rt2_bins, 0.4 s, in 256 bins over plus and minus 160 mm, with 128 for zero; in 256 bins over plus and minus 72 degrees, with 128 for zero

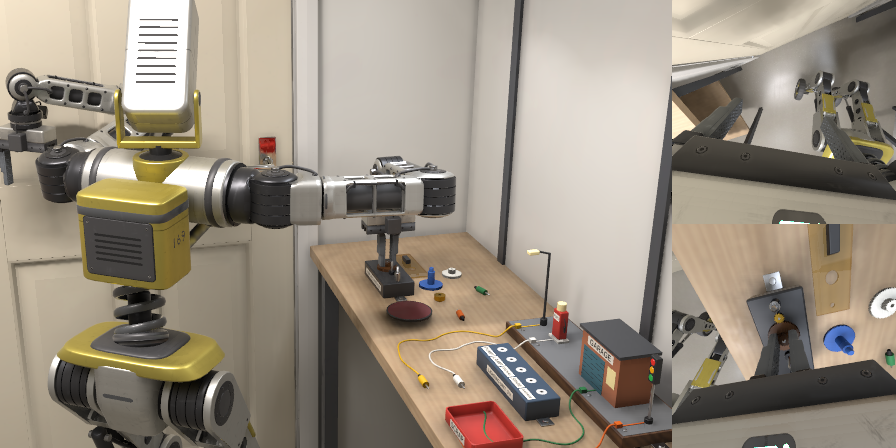R 450 -325 54, 0 0 -100, 55 -83 0, 14. L 168 384 245, 0 0 -100, 0 -100 0, 110. Base. Camera -1456 -842 846, 89 30 -34, 32 -95 1

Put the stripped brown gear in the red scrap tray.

0 128 128 143 128 128 128 255 128 128 128 128 128 128 0 128 128 128
